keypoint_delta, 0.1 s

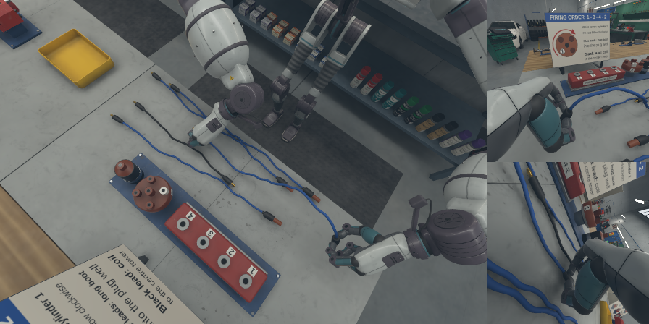R -108 708 361, -45 81 38, -64 0 -77, 2, tips 24 42 133, 27 74 135, 9 56 78. L 300 613 -1, -37 87 32, 65 0 76, 4, tips 24 -42 133, 26 -77 135, 9 -56 79. Base. Camera 719, 8 94 33, 100 -8 0

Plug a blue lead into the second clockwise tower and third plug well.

R499496500500502496505502503t501505497i501496498m500500501 L495496506472479517478479524t502489496i502512494m500501501 B500500500
